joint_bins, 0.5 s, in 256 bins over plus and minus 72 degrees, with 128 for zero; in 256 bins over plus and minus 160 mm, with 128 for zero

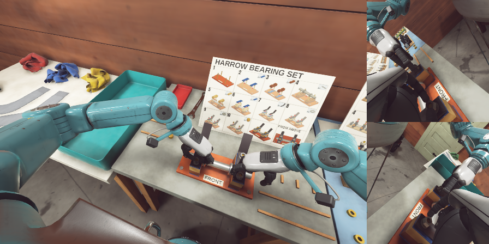R joints 50 41 -58 116 77 -70 -29, 370 -86 99, 0 -1 -100, -1 100 -1, 48, tips 16 4 123, 15 89 124, 6 44 74. L joints 56 42 -67 115 78 -63 -27, 373 76 90, 0 0 -100, -1 100 0, 6, tips 18 -32 107, 18 -61 109, 6 -45 63. Torso joints 351. Base. Camera 126 28 565, 61 24 -75, 36 -93 0

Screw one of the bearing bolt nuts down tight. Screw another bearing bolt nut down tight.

128 128 128 128 128 128 128 126 128 128 128 128 128 128 128 128 128 130 130 130 130 130 126 129 70 126 140 130 126 115 127 128 128 133 128 128 128 128
